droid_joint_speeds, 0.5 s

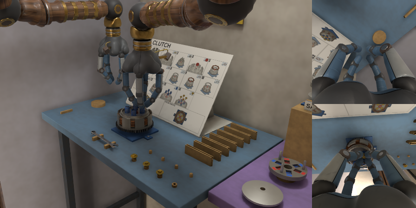R joints -26 62 -78 54 60 -83 -144, 539 366 932, 0 0 -100, -74 -68 0, 13, tips 0 -16 179, 16 0 179, 0 16 179, -16 0 179. L joints 78 55 -82 79 53 -90 -5, 614 642 933, 0 0 -100, -100 6 0, 26, tips 0 23 179, 23 0 179, 0 -23 179, -23 0 179. Torso joints 516. Base. Camera -71 -396 1307, 62 70 -36, 75 -66 1

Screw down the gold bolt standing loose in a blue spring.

[-0.05, -0.07, 0.15, -0.06, -0.13, -0.04, 1.03, 0.93, 0.000, 0.000, 0.000, 0.000, 0.000, 0.000, 0.000, 0.000, 0.000, 0.000, 0.000, 0.000, 0.00, 0.00, 0.00, -0.01, 0.00, 0.00, 0.00, 0.86, 0.000, 0.000, 0.000, 0.000, 0.000, 0.000, 0.000, 0.000, 0.000, 0.000, 0.000, 0.000, 0.000, 0.000, 0.000, 0.000]
